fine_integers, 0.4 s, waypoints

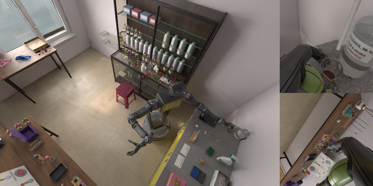R 363 -644 368, -57 -75 -33, 77 -33 -55, 96, tips 15 -12 123, 21 106 124, 4 106 125, -13 107 122, -28 104 102. L 603 626 137, 70 19 -69, 27 -96 1, 44, tips 15 -16 124, 24 -75 125, 7 -75 125, -10 -43 56, -22 -42 51. Base. Camera 617 -698 1688, -50 25 -83, 38 92 4
36265,-64383,36835,17381,16949,-16983,9600,1496,-1203,12307,2110,10564,12424,395,10632,12533,-1254,10668,12163,-2815,10436,10223,60343,62637,13713,-27754,-3968,-11865,4418,1481,-1581,12432,2380,-7513,12512,745,-7486,12512,-1004,-4284,5591,-2199,-4205,5079,0,0,0

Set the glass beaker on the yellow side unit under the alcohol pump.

36216,-64454,36814,17402,16996,-16882,9600,1492,-1200,12307,2112,10562,12425,393,10631,12533,-1256,10666,12164,-2816,10434,10224,60374,62629,13708,-27755,-3967,-11864,5446,1487,-942,12456,2407,-8184,12532,746,-8257,12543,-1016,-4308,5581,-2162,-4206,5069,17,3,-2
